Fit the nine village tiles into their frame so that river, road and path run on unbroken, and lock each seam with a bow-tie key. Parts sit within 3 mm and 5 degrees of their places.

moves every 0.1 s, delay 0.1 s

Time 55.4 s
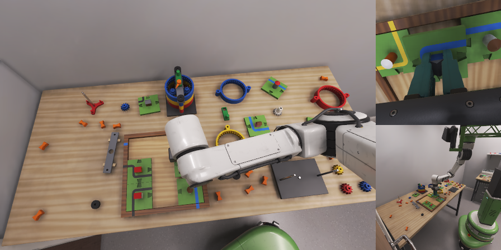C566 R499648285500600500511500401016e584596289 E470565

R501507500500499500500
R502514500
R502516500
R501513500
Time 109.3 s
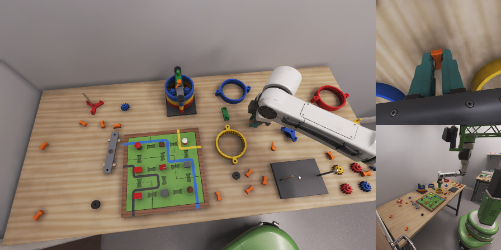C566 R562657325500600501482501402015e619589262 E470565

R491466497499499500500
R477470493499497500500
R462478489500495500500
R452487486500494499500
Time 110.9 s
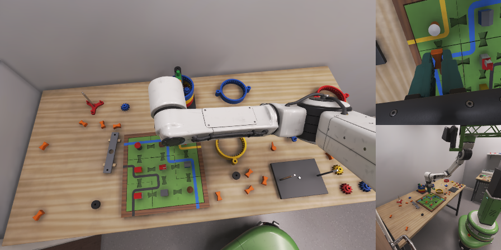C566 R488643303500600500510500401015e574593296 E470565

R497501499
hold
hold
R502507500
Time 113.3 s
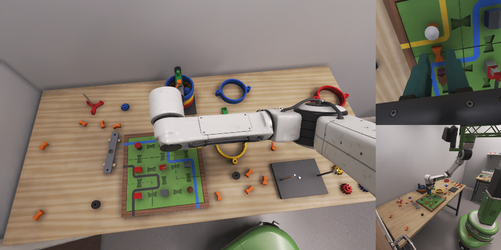C566 R489648303500600500511500401024e573595294 E470565

R537472499500500500500
R548484498
R555494498
R549501498
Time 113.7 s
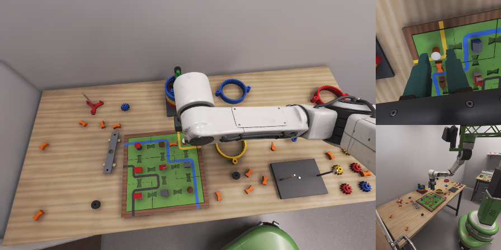C566 R506638303500600501511501401024e587591293 E470565

R535504498e534490487
R520504499e519492494
hold
hold
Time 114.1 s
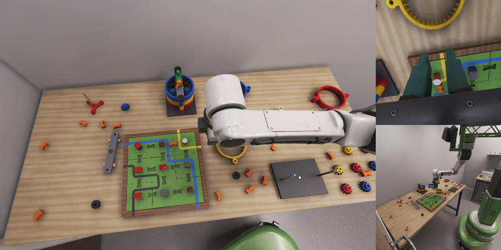C566 R519639302500600500511500401024e603587287 E470565

R500500500
hold
B499502500
B496507500
B491515500
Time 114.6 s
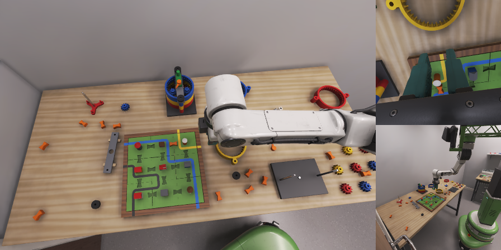C566 R519639302500600500511500401024e603587287 E470565

B487524500
B484530500
B481535500
B478539500
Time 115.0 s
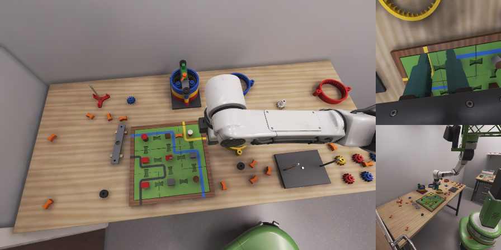C566 R519639302500600500511500401024e603587287 E470565

B477541500
B477541500
B478540500
B480537500
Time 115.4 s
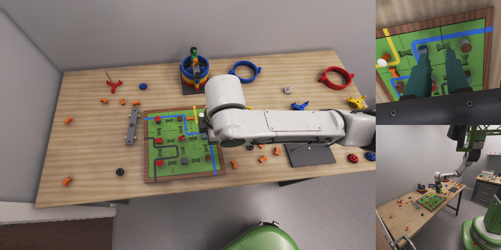C566 R519639302500600500511500401024e603587287 E470565

B482533500
B485527501
B489519501
B494511500
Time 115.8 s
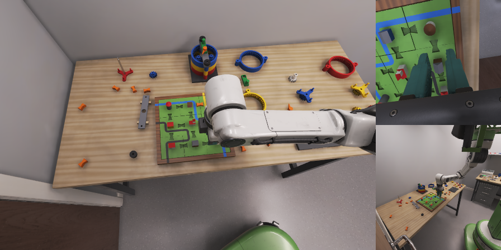C566 R519639302500600500511500401024e603587287 E470565

hold
hold
hold
hold
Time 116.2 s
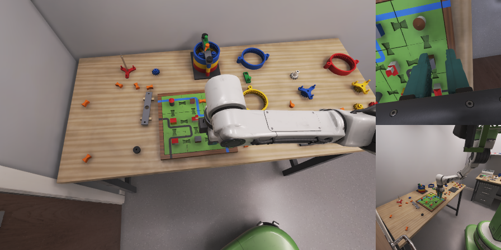C566 R519639302500600500511500401024e603587287 E470565

R508500501500502500510
R518501503500504500500
R531502506500507499500
R541503508500510498500
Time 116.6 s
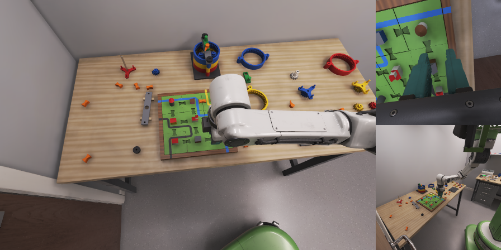C566 R523639303500600500508500400024e606586285 E470565

R548503510500512498500
R551504510500513499500e531493465
R553503510500513499500e526498459
R553503510500513498500e522498460
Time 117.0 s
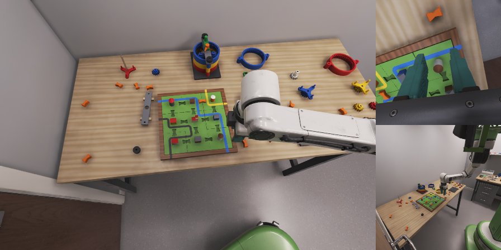C566 R542641307502600500491500400034e619583273 E470565

R553503511500513498500e514503460
R553503511499513498500e512501464
R553503510499513498500
R553504510500512498500e508499473
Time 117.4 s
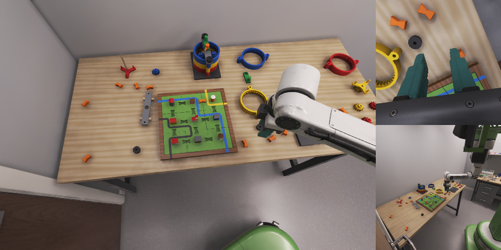C566 R565642312504600499472500404034e627583256 E470565

R548507509500511499500e500507473
R541510508500510499500
R529512506500507499500
R516512503500504499500
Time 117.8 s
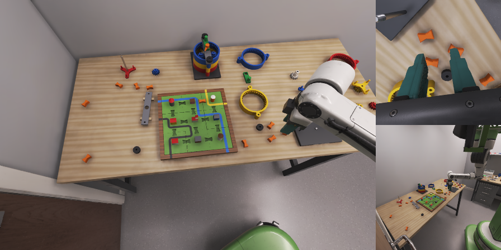C566 R586646316506600497456500410034e629583245 E470565

R506508501
hold
hold
hold
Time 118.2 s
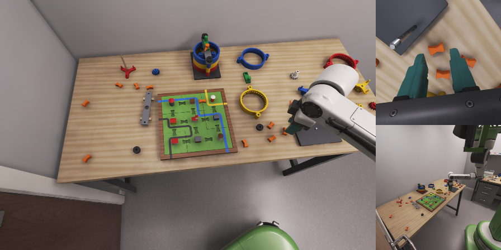C566 R590649317506600497453500412034e629584244 E470565

R501504501500495500500
R502510502500490500500e496505499
R502518502500491500500e490513496
R500523501500494500500e490512497
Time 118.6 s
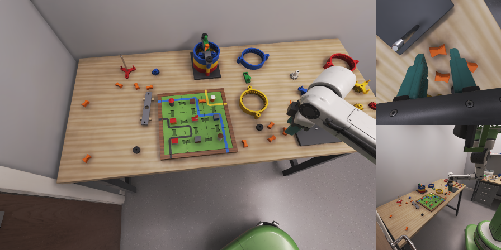C566 R591652317506600498461500408034e628584244 E470565

R500520500500496500500e494507499
R500513500500498500483e497503500
hold
R500501500
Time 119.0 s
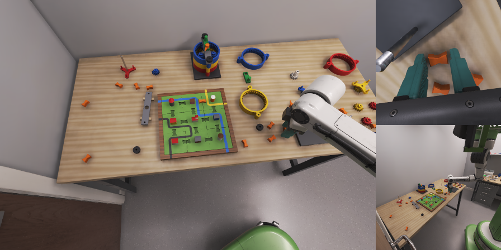C566 R591660318506600497466500406034e625588243 E470565

hold
hold
hold
R500498500
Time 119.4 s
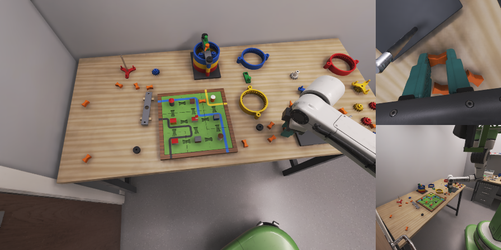C566 R591660318506600498466500406025e625588243 E470565

R500490500
R500480500
R497471499
R490466499500499500500
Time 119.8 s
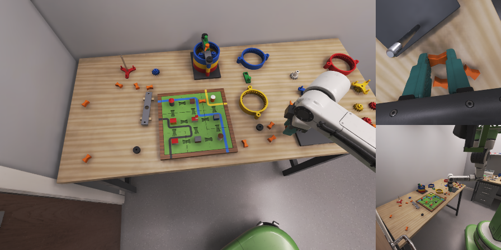C566 R591654318506600498466500406025e626587243 E470565

R476470500500497500500
R461478499500495500500
R450487499500494500500
R444494499500493500500
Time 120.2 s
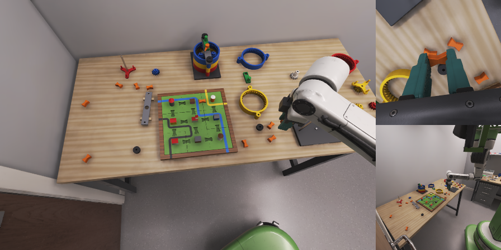C566 R578642317507600499471501404025e626586248 E470565

R441498499499492500500e477513533
R440500498500492500500e481503542
R441500498500492500500e479500543
R441500498500492500500e476497546
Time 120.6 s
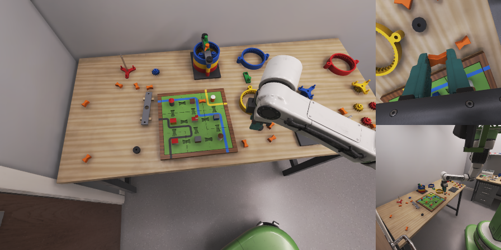C566 R553642316508600499482500402025e617590263 E470565

R440500499500493501500e470500544
R441500499500493501500e466498543
R441500498500492501500e462496542
R441500498500492500500e457499536
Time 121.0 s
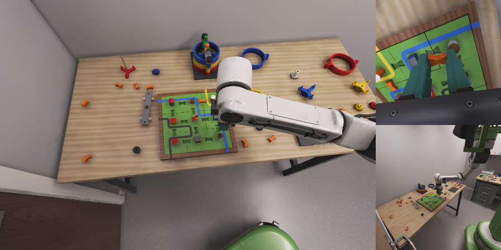C566 R527642316508600499493500400025e604590282 E470565

R441500499500492500500e451504528
R441500499501493501500e450503523
R445501498501493501500
R450501499500493501500
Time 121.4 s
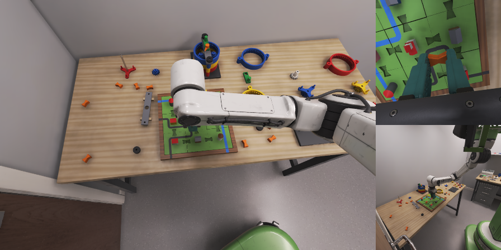C566 R501642315508600501504500400025e583590296 E470565

R462503500500495501500
R476504500500497500500
R489502500
hold
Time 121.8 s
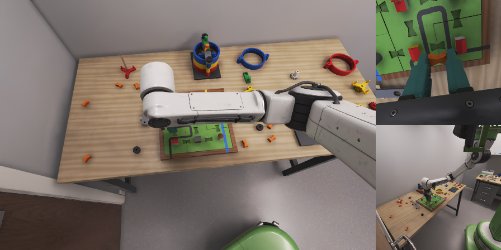C566 R487643314508600500511500401025e568590301 E470565

hold
hold
R502508501
R503516501
